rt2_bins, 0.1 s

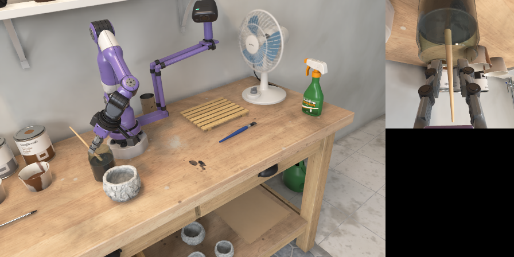R 105 -128 120, -45 -41 -79, 68 -74 0, 20. Camera 919 -218 589, -76 42 -51, 53 84 -9

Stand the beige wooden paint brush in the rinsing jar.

0 130 130 132 128 128 128 192
